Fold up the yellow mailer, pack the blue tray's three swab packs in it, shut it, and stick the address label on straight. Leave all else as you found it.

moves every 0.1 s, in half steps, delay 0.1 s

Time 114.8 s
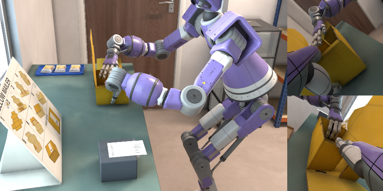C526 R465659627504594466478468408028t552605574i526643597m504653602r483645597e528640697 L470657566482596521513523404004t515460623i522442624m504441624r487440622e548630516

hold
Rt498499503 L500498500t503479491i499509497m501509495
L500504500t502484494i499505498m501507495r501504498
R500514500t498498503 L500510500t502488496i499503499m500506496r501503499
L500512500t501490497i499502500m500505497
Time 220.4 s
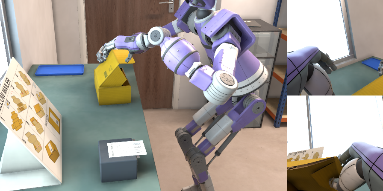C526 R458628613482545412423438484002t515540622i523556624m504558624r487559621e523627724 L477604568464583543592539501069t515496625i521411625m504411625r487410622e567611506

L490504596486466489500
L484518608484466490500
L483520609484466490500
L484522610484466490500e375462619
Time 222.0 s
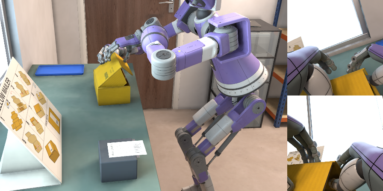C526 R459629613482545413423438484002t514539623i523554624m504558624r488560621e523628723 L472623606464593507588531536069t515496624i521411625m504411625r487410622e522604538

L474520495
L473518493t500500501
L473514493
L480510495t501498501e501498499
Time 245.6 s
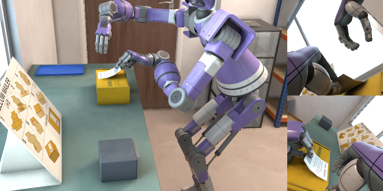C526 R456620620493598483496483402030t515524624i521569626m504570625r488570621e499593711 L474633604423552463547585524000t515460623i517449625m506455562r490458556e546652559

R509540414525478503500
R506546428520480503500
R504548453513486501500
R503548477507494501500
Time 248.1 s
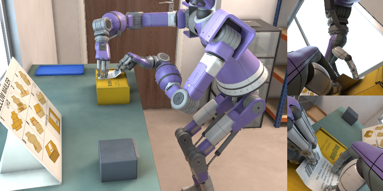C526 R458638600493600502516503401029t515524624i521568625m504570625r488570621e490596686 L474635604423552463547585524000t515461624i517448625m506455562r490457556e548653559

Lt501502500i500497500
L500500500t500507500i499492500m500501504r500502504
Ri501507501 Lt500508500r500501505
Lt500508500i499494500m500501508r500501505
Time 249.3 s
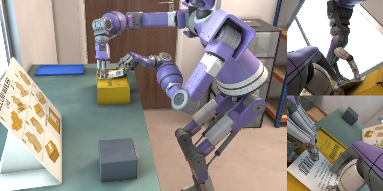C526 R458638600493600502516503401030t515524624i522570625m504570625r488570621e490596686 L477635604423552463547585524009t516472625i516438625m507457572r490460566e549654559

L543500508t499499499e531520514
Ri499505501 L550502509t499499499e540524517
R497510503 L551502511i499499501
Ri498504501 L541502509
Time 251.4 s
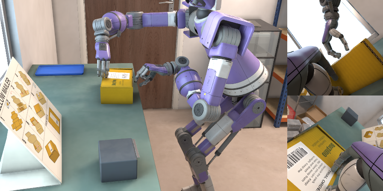C526 R458638599493600501516502401031t515524624i521571625m504570625r488570621e490596686 L498650603436571472569570519007t515468624i515437626m507457574r490460566e571661555

Ri499496500
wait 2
Ri500496500
Li500499499
L499500501
hold
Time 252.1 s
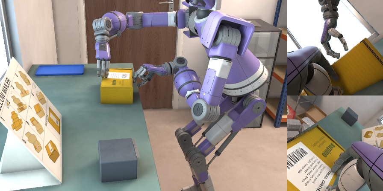C526 R458638599493600501516502401030t515524624i521570626m504570625r488570621e490596686 L496651603436571472569570519006t515469624i515438625m507457574r490460566e570661555

Ri500496499
Li500500501
hold
R500510506
R510510504 L497502500
R521508504
R528506505
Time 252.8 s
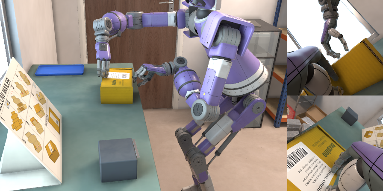C526 R459638600493600502515503401029t515524624i521567625m504570625r488570621e490596686 L496651603436571472569570519006t515469624i516439625m507457574r490460566e570661555

R531506505i500502501
R531506502i501503501 Li500498500
R531504502i501504501
R530504501i501505501
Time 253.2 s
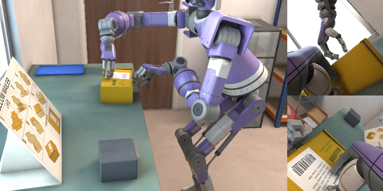C526 R465638600492600502515503401028t515524624i521565625m504570625r488570621e491596690 L496651603436571472569570519006t515469624i516439625m507457574r490460566e570661555

R530506501i500505501
R531506502i500505501 Li499497501
R531504502i500505501
R531504502
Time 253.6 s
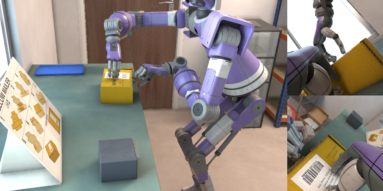C526 R471638600492600502515503401029t515524624i521568625m504570625r488570621e492596692 L496651603436571472569570519006t515469624i516439625m507457574r490460566e570661555

R530506501i501504501
R530506501
R531504502
R531506502
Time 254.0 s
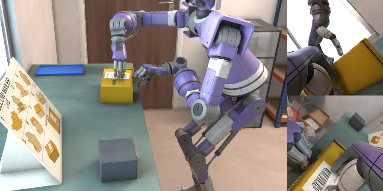C526 R477638601492600502515503401031t515524624i521570626m504570625r488570621e492596694 L496651603436571472569570519006t515469624i515438625m507457574r490460566e570661555

R528506503i501501500 Li499497500
R518504501
hold
R501504501 Li499496501
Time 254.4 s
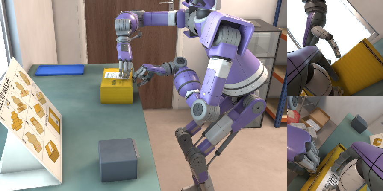C526 R483639601492600502515503401031t515524624i522571626m504570625r488570621e493596696 L496651603436571472569570519006t515469624i515438625m507456574r490460566e570661555

Ri500500501
R501500501 L503498500t500504500i499492501
R501482501500500500500i499499500 L518486501t500509500i499485500
R500466503 L533478501t500511500i499482500
R499470501e499510496 L528484500i500490499e518506510
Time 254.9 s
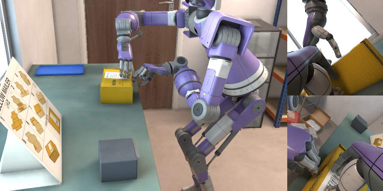C526 R483637601493600502515503401031t515524624i521570626m504570625r488570621e493595696 L497649603436571472569570519014t515473624i515431626m507456574r490460566e570661555

Re501544487 L511494500i501500500
Re504560484 Li501504500
Re507562482 Li500504500
R500500500e508560477
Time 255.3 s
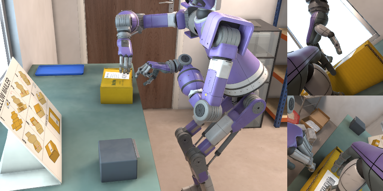C526 R483634601493600502515503401030t515524624i521570626m504570625r488570621e493602694 L501647603436571472569570519025t515480624i515424625m507456574r490460566e573662556

Re510558473
R501496507499504501500t500496500i500504500m500504500r500504500e513552484 L506490500
R499478530493512501500t500495500i500505500m500505500r500505500e516528521 L523458503e516510530
R498464554489520500500 L533440504e532518553
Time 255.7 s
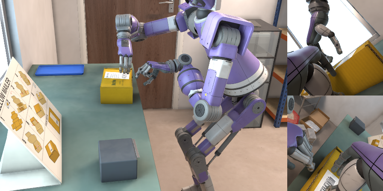C526 R483633602492600502514503401032t515524624i521571626m504571625r488571621e495614690 L501646603436571472569570519024t515481624i515425625m507457574r490460566e573662556

R498464568486526500500 L523460503e524512541
R498470571484528502500e536514575
R496474567486526503500e544562535
R496474564486526503500e548600488
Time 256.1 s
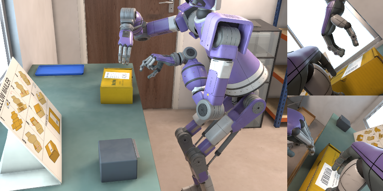C526 R483626614491599493497492400040t515520624i521575626m504575625r488575621e501616704 L506638603436571472569570519024t515481624i515425625m507457574r490460566e577664564

R496476567486528500500e548606463
R497474572486528500500e545588457
R497474575484528502500e538568456
R498476568486526500500e528548460
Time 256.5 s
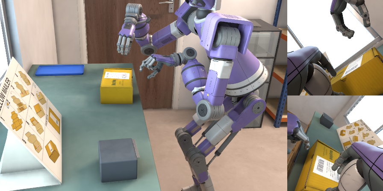C526 R482620629487598483477481405040t515520624i521575626m504575625r488575621e511636699 L506638603436571472569570519024t515481624i515425625m507457574r490460566e577664564

R498486542492518500500e515526473
R499496513
hold
hold
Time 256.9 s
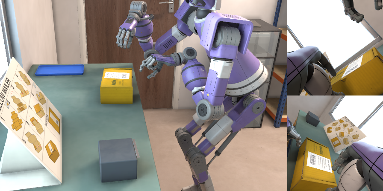C526 R481617638483596478465473410040t515520624i521575626m504575625r488575621e516643694 L506638603436571472569570519024t515481624i515425625m507457574r490460566e577664564

hold
hold
R500496500 L500496500
R500484500e497484500 L500484500e497488503
R500468500e500468503 L500470500e497470500
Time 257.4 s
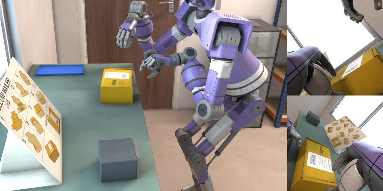C526 R481616638484596479465474410040t515520624i521575626m504575625r488575621e515642694 L506638603436571472569570519024t515481624i515425625m507457574r490460566e577664564

R500454500e501454507 L500456500e496458499
R500448500e499446510 L500446500e494456503
R500444500500500503500e497442511 L500442500499500501500e493454504
R500450500e504448513 L500450500e497454500
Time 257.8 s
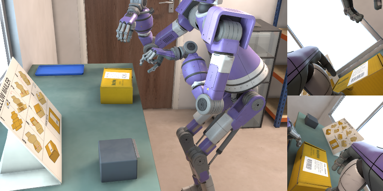C526 R481607638483596479465474410040t515520624i521575626m504575625r488575621e515633695 L506629603436571472569570519024t515481624i515425625m507457574r490460566e576657564

R501454499e507450513 L500454500e499454496
R501456499e509448517 L500456500e500450494
R500458500e512448520 L500458500e501450493
R501460501e513450518 L501460499e503450491
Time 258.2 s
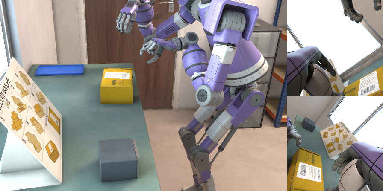C526 R481596638482596479465473410040t515520624i521575626m504575625r488575621e516621698 L506618603435571472568571519024t515481624i515425625m507457574r490460566e575646564

R500458500e513446518 L500458500e503448491
R500462500e519446521 L500462500e504446490
R499472501499500499500e526452522 L500472500501500499500e510444484
R500492500500500497500e524468521 Le511460486
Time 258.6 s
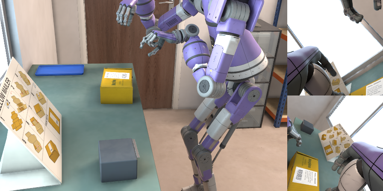C526 R481587638482596479465474410040t515520624i521575626m504575625r488575621e519610702 L506609603435570472568571519024t515481624i515425625m507457574r490460566e575635563

R499502499e513484515 L500500500501500499500
hold
R500498500
hold
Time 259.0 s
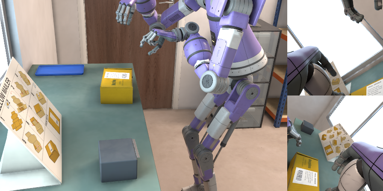C526 R481587638484596479465474410040t515520624i521575626m504575625r488575621e522606705 L506609603436572472569569519024t515481624i515425625m507457574r490460566e577630560

hold
hold
hold
hold
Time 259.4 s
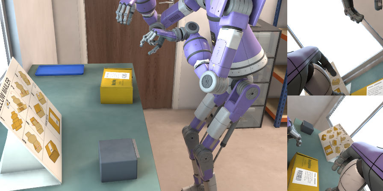C526 R481587638484596479465474410040t515520624i521575626m504575625r488575621e522606705 L506608603436572472569570519024t515481624i515425625m507457574r490460566e577630561

hold
hold
hold
hold
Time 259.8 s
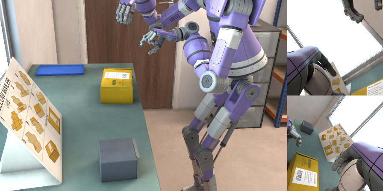C526 R481587638483596479465474410040t515520624i521575626m504575625r488575621e522606705 L506608603436572472569570519024t515481624i515425625m507457574r490460566e577630561

done
